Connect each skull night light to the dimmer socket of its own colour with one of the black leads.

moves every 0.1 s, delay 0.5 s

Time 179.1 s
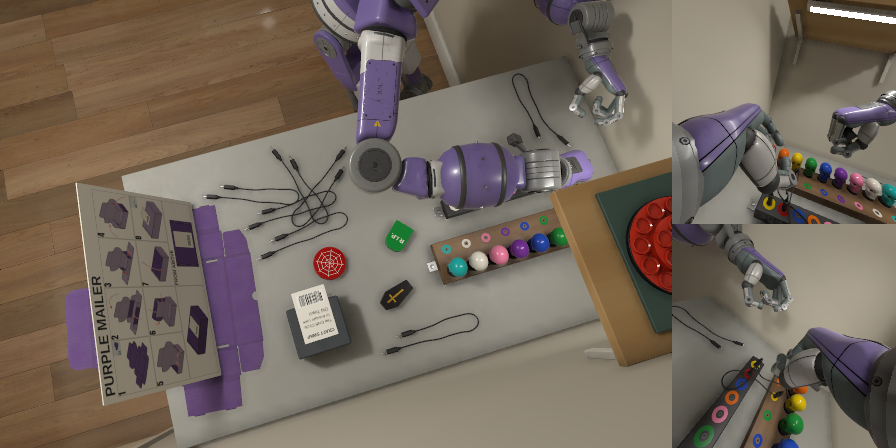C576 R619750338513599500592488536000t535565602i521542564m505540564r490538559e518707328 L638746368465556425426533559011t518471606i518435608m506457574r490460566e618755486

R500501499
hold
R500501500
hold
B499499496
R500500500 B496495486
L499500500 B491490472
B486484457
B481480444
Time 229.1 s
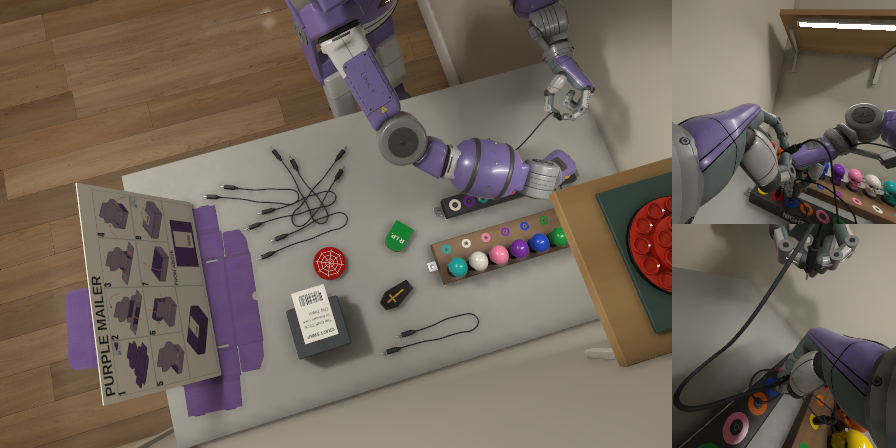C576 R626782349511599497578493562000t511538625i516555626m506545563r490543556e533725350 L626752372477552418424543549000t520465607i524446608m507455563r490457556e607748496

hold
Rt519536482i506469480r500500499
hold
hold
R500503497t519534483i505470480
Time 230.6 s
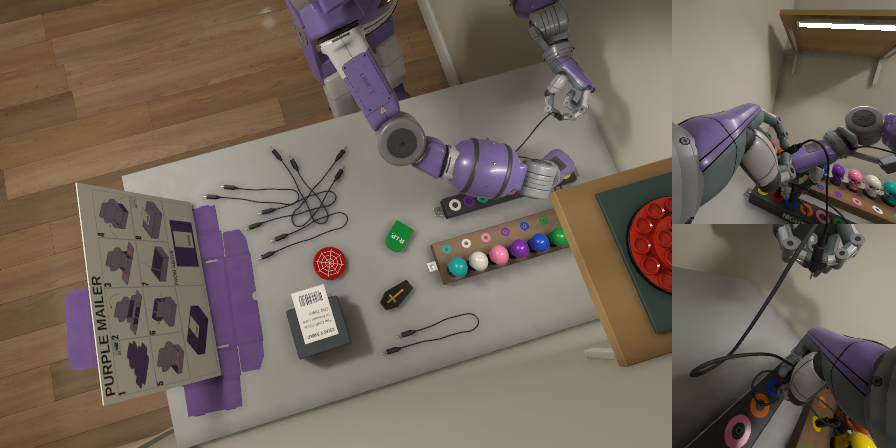C576 R627783350512599498578492562011t511528624i516566625m506543573r490540565e533726350 L627752372477552418424543549000t520465607i524446608m507455563r490457556e607748496

R495448496502492492500 L503494485496501505500
R494446493502490490500m500499498 L503493483496501505500
R494450493503488489500 L503494484496500505500
R494449492503487488500 L504493483495500506500
R494450491502487487500 L505493482495501506500
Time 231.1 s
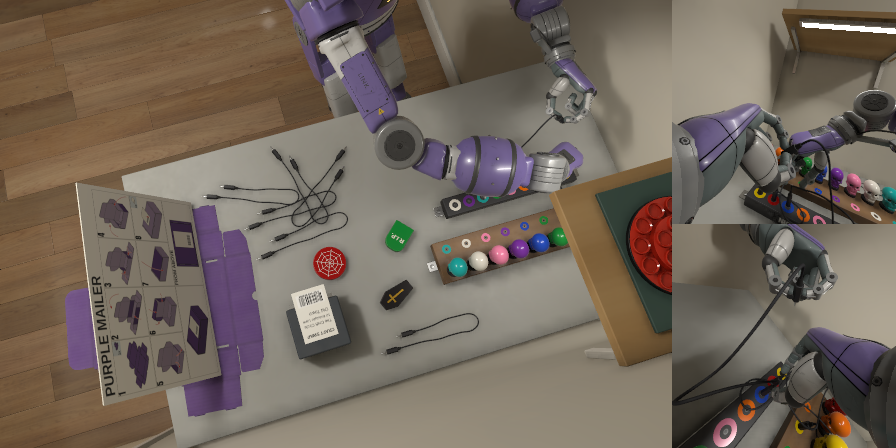C576 R626767350515599498576490564014t515527624i515566625m506544576r490540566e530720344 L627751368474548416423542548000t520465607i524446608m507455563r490457556e608749493

R495453491502486486500 L505492481495501506500
R496458492503485486500 L504492480495501506500
R501471495503486487500 L505492478495501507500
R505483497502488488500 L505492478494501507500
R507498500501492493500 L504495485496500505500
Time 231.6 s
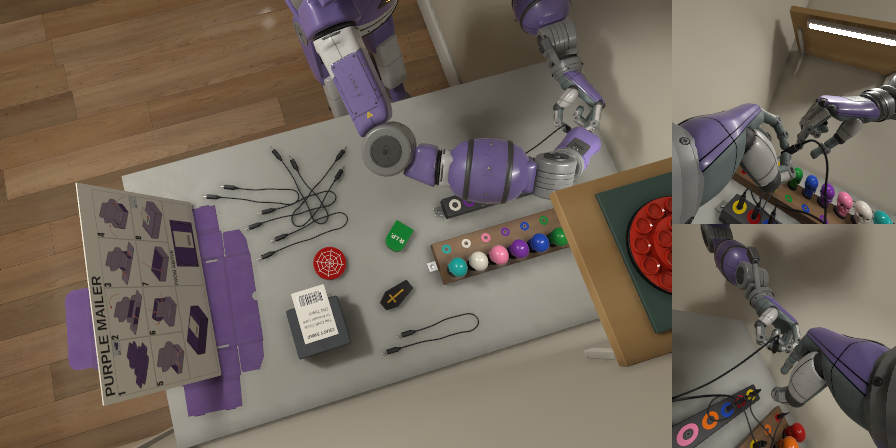C576 R624739346535593507556473578013t515527624i515566625m507543574r490540566e526713339 L629747359469538413419538545000t520465607i524446608m507455563r490457556e610751484

R507506501 L502497492498500503500
R505507502
hold
L500500500
hold
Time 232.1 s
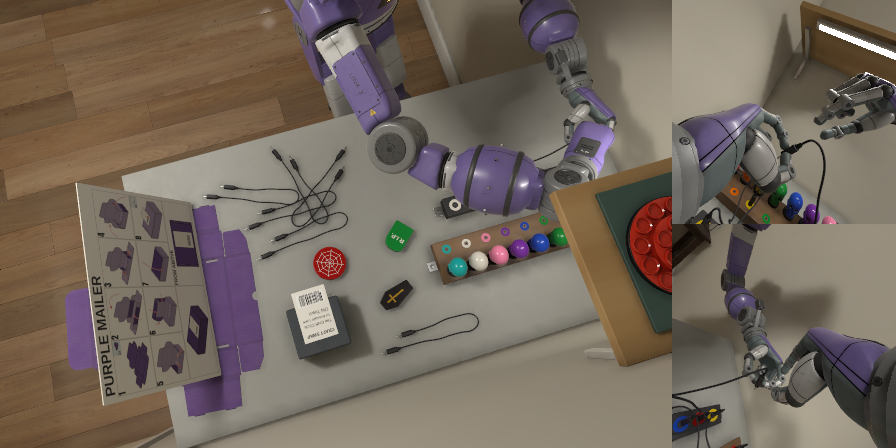C576 R625725344552583520530460587013t515527624i515566625m507543574r490540566e531710340 L631743348463526411416532544000t520465607i524446608m507455563r490457556e613753473

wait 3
R500501501499502500500e495500497
R501503502497504500500e491502495
R502505504494507500500
R503508506492510500500
R504509508490513500500
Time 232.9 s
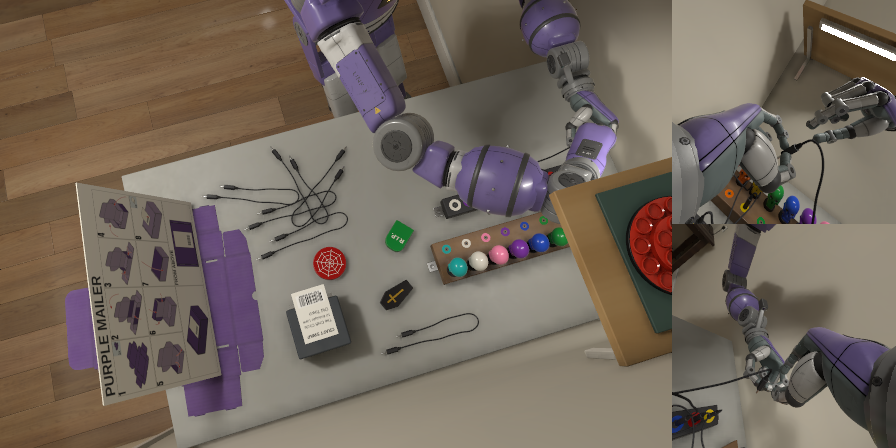C576 R626727345552583520529460587013t515527624i515566625m507543574r490540566e532710341 L631742347463525410416532544000t520465607i524446608m507455563r490457556e613753472

R504511509488514500500
R503511510489513499500
R502512509491511499500
R500512507
R499509504498502500500
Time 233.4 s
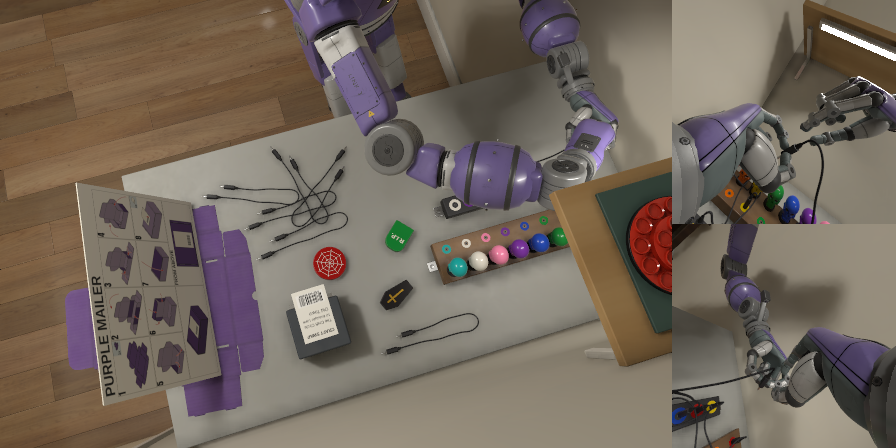C576 R627730346553585505540469586013t515527624i515566625m507543574r490540566e525713339 L631742347463525410416532544000t520465607i524446608m507455563r490457556e613753472

R499505502
R500502501
hold
hold
hold
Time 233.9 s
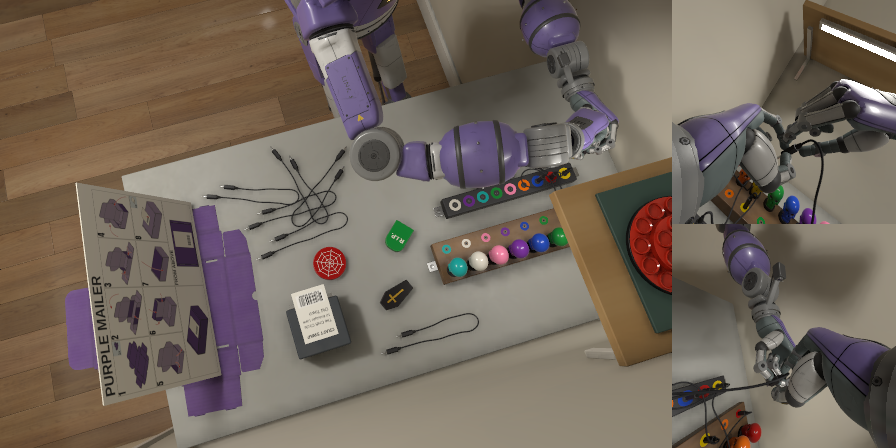C576 R628735349552583483555482581013t515527624i515566625m507543574r490540566e520716338 L631742347463525410416532544000t520465607i524446608m507455563r490457556e613753472

Rm499501501
hold
hold
Rt499502500i500499500
Rt499504500i500496500
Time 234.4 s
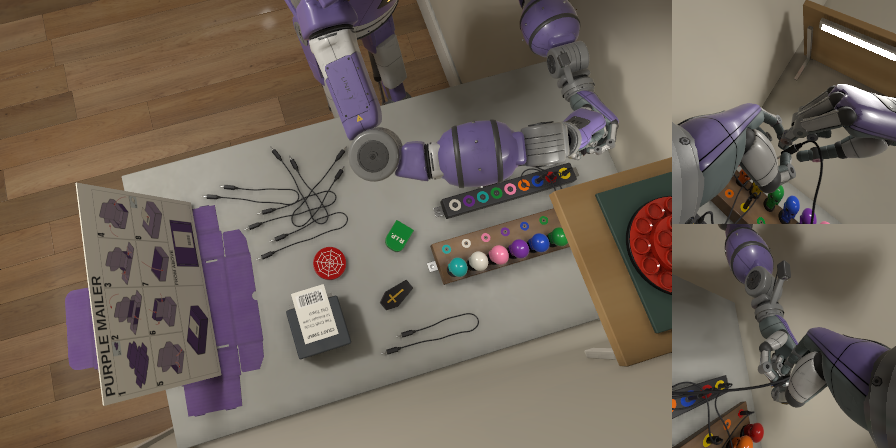C576 R628736350552583483556482581013t515527624i515566625m506544574r490540566e520716338 L631742347463525410416532544000t520465607i524446608m507455563r490457556e613753472

Rt500504500
Rt500504500i500496500
Rt500504500i500496500
Rt500504500i500496500
Rt500504500i500496500
Rt500504500i500496500
Rt500499500i500496500
Rt500503499i500497499
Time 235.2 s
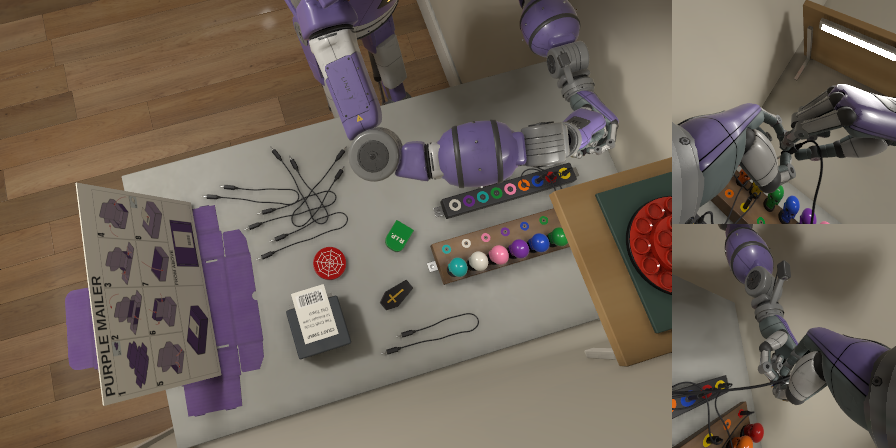C576 R628736350552583483556482581006t515532624i515561625m506544575r490540566e520716338 L631742347463525410416532544000t520465607i524446608m507455563r490457556e613753472

Rt501510497i502491497m501500498r500500499
Rt502517495i503485494m501500497r500500497
Rt502518494i503483493
R500500500m500500497r500500497
Rm500500497r500500497
Rm500500497
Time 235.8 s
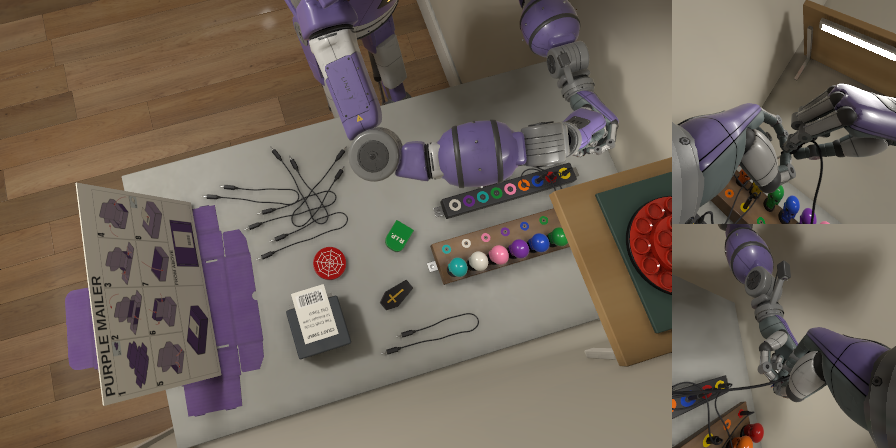C576 R628736350552583483556482581001t515534624i516557625m506544575r490540566e520716338 L631742347463525410416532544000t520465607i524446608m507455563r490457556e613753472

Rm500500497r500500497
Lt502491496i497508495
Rm500500497r500501497 Lt501497498i499503498
Lt500501500i501500500
Rm500500497r500501498 Lt500502500i502499500
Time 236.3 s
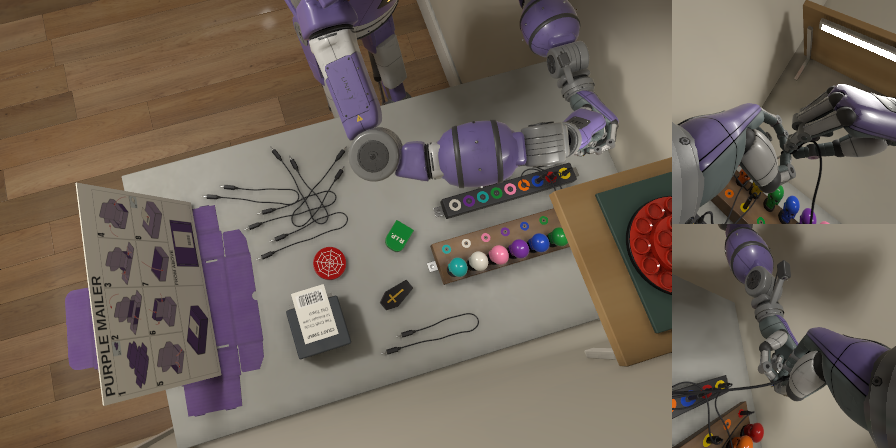C576 R628736350552583483556482581000t515536624i516556625m507544570r490540561e520716338 L631742347463525410416532544000t520465607i524446608m507455563r490457556e613753472

Lt500502500i501498500
Rm500500497r500501499 Lt500503500i501497500
Lt500506501i500492500m500501503r500501503
Lt499505500i498491500m500501506r500501505
Lt498502500i495493500r500501505
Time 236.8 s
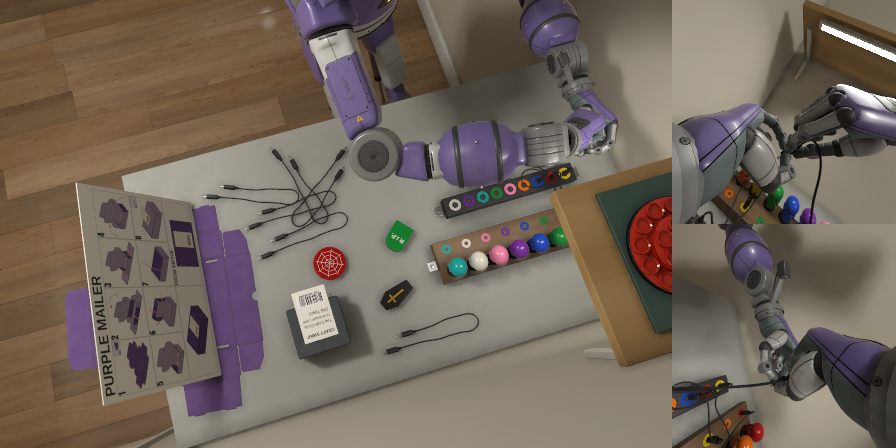C576 R628736350552583483556482581000t515536624i516556625m507544566r490541557e520716338 L631742347463525410416532544001t520466607i524445608m507455563r490457556e613753472

Lt498499499i494497500m500500506r500501506
Lm500500506r500501505
Lr500501504
hold
Lm500500501
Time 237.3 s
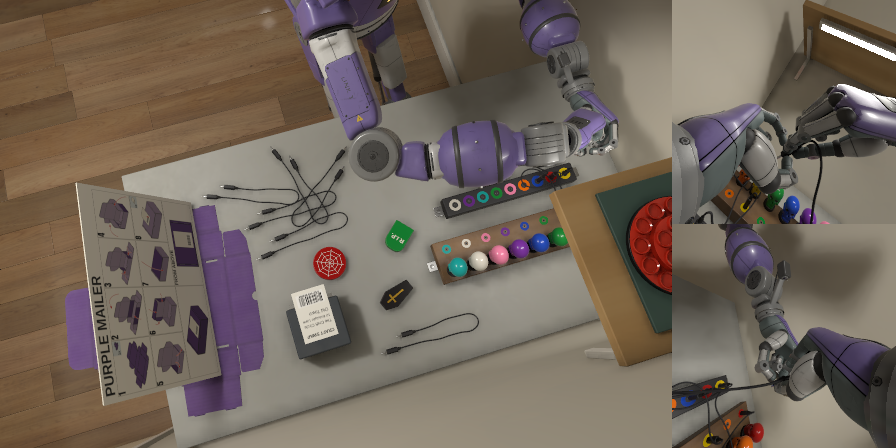C576 R628736350552583483556482581000t515536624i516556625m507545563r490542556e520716338 L631742347463525410416532544011t519472607i523436608m507456567r490458560e613753472

L500500501
L503502505
L506503511
R499503498501501501500 L506501522
R498507494502504502500 L502496528500500499500
R494516484505510506500 L491489520500501498500
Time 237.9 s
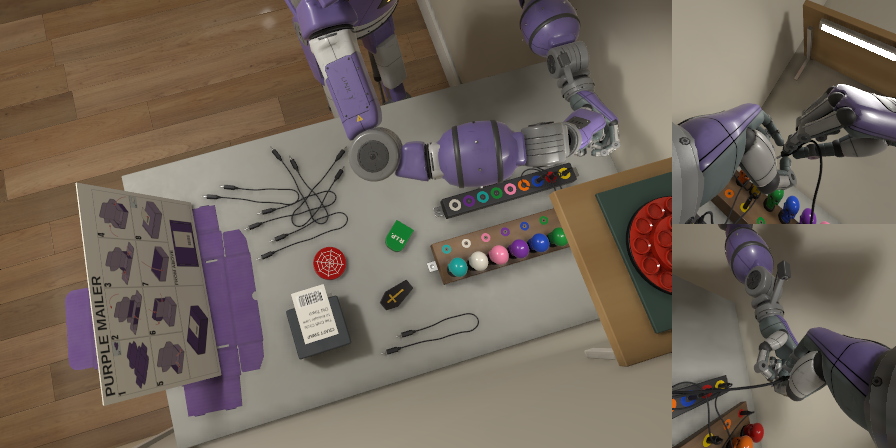C576 R628736350552583483556482581000t515536624i516556625m507544563r490542556e520716338 L631742347463525410416532544011t518471606i518435608m507456574r490460566e613753472

R491525474508515510500 L481483505501501498500
R488530467510517512500 L478481495501501498500
R488528466510517511500 L479484490501501497500e494507488
R488528466509517511500 L482488489e496506486
R488530467508517512500 L484491489500501498500
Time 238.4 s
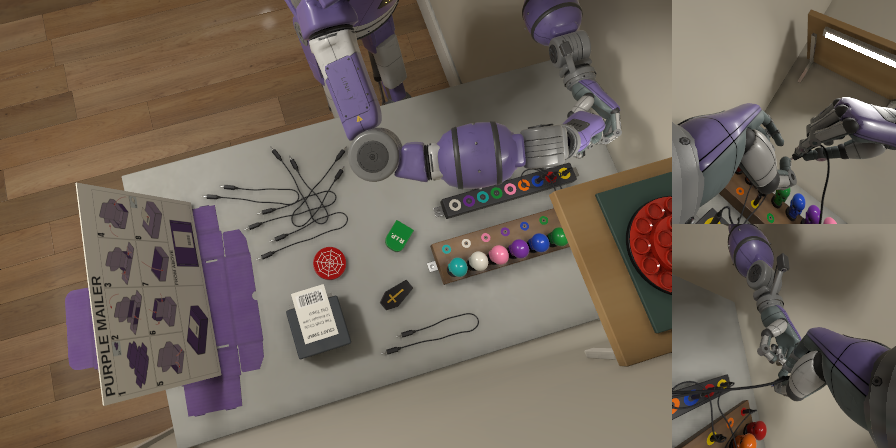C576 R628738348550585482559482578000t515536624i516556625m507544563r490542556e519717338 L633742357464526410416532543011t518471606i518435608m507456574r490460566e613750482

R489535469508517512500 L487495490501501498500
R491538473508515510500 L490498491501501497500
R494541481506511507500e508506506 L494502494
R496539489503507504500 L498503497500500498500
R499529496501503502500
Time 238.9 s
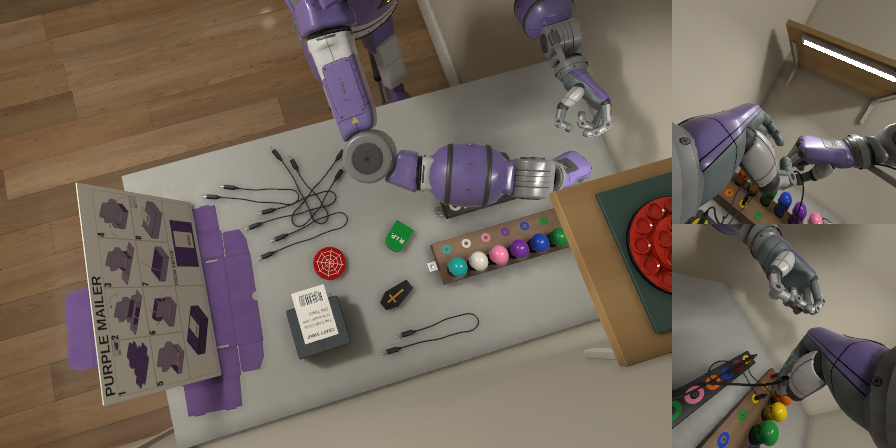C576 R620754331526596487584485553000t515536624i516556625m507544563r490542556e518718338 L622734354463528411418535545011t518471606i518435608m507456574r490460566e610754477

R499520499
R500508500
hold
R501500500
hold
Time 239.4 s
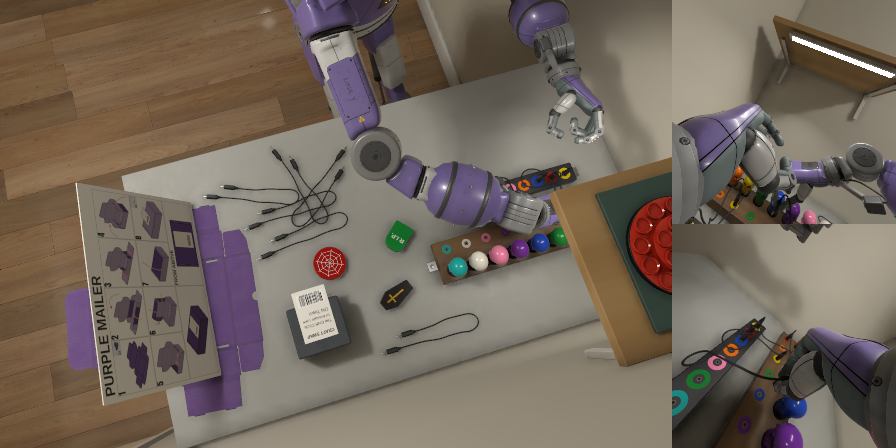C576 R616774321510599494594493533000t515536624i516556625m507544563r490542556e522722341 L619733350464531412420538546011t518471606i518435608m507456574r490460566e609755474

R500500500
hold
hold
hold
R501502500500500503500
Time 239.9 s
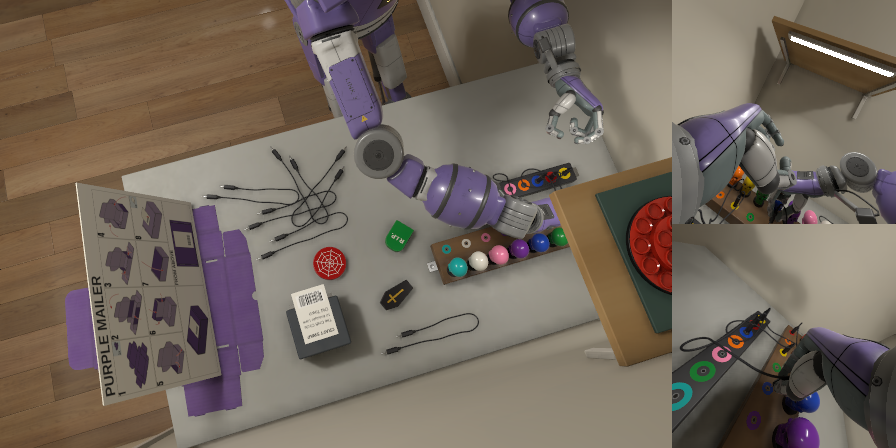C576 R616778321510599494594493533000t515536624i516556625m507544563r490542556e523722342 L619733350464531412420538546011t518471606i518435608m507456574r490460566e609755474

R501504500500500505500
R502505500
R501507500
R499508500
R499508500
R500506500499500501500
